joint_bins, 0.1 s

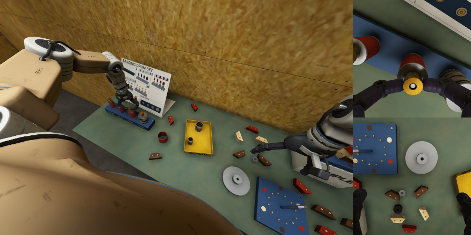R joints 107 28 -99 112 -84 13 83, 356 -200 262, 0 0 -100, 0 100 0, 126, tips 0 -74 146, 0 74 147. L joints 92 55 -125 65 -60 14 -138, 392 534 102, -1 0 -100, 48 -88 0, 20, tips 0 20 130, 0 -17 130. Torso joints 646. Base. Head 28 51. Camera 83 37 659, 55 29 -78, 47 -88 0

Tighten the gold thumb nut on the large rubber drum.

128 128 128 128 128 128 128 255 128 128 128 128 128 128 129 128 128 130 128 127 124 45 128 131 128 128 126 128 128 128 128 128 128 128
